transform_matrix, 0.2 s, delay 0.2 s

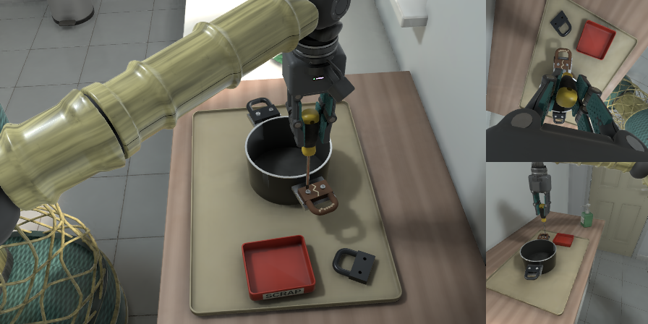R 832 -57 240, 0 -1 -100, -95 -31 0, 27. Camera 845 -688 836, -13 67 -73, 99 14 -5
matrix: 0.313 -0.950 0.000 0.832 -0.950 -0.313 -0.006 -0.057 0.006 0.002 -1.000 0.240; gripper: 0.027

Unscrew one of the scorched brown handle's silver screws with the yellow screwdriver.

matrix: -0.525 -0.851 0.009 0.836 -0.851 0.525 -0.002 -0.057 -0.003 -0.009 -1.000 0.240; gripper: 0.017
